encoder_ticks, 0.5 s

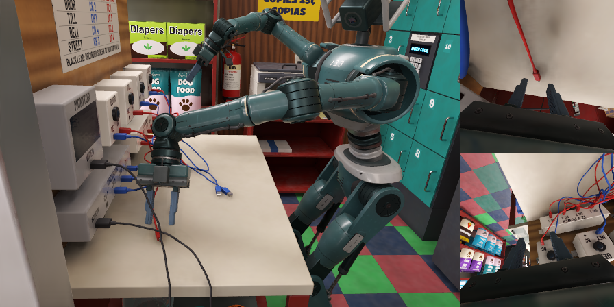R joints 130 38 -120 100 -91 63 -118, 572 -186 248, 57 -1 -82, 2 100 1, 50. L joints 93 32 -117 53 -106 81 -70, 613 427 41, 6 56 -83, -100 10 0, 40. Torso joints 401. Base. Camera 517 1041 456, -8 -92 -38, -100 7 4
3522,2482,677,3182,1011,2759,704,50,3106,2417,722,2657,838,2974,1253,40,401,0,0,2048

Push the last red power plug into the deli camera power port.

3522,2482,677,3182,1011,2759,704,50,3080,2413,720,2641,834,2952,1261,40,401,0,0,2048
